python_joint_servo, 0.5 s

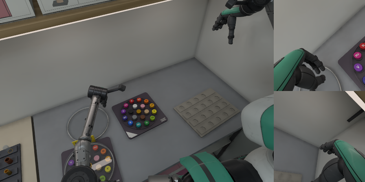R joints 104 22 -42 80 51 -114 36, 570 -133 424, 0 0 -100, 100 0 0, 96, tips 15 -12 123, 21 106 124, 4 106 125, -13 107 122, -28 104 102. L joints 90 77 -80 95 72 -58 27, 574 425 128, 0 1 -100, -100 -9 -1, 7, tips 15 -36 124, 24 -58 126, 6 -58 125, -10 -40 66, -21 -39 59. Torso joints 225. Base. Camera -14 377 821, 66 -14 -73, -24 -97 -3
right.servo_j([1.809, 0.380, -0.728, 1.391, 0.894, -1.993, 0.636])
right.gripper.move(0.096)
right.move_thumb(0.015, -0.012, 0.123)
right.move_index(0.021, 0.106, 0.124)
right.move_middle(0.004, 0.106, 0.125)
right.move_ring(-0.013, 0.107, 0.122)
right.move_little(-0.028, 0.104, 0.102)
left.servo_j([1.575, 1.346, -1.400, 1.656, 1.253, -1.013, 0.477])
left.gripper.move(0.007)
left.move_thumb(0.015, -0.036, 0.124)
left.move_index(0.024, -0.058, 0.126)
left.move_middle(0.006, -0.058, 0.125)
left.move_ring(-0.010, -0.040, 0.066)
left.move_little(-0.021, -0.039, 0.059)
torso.move(0.225)
base.move(0.000, 0.000, 0.000)

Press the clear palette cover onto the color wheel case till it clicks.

left.servo_j([1.482, 1.405, -1.406, 1.504, 1.377, -0.865, 0.253])
left.gripper.move(0.032)
left.move_thumb(0.015, -0.023, 0.124)
left.move_index(0.024, -0.070, 0.126)
left.move_middle(0.006, -0.070, 0.125)
left.move_ring(-0.010, -0.041, 0.066)
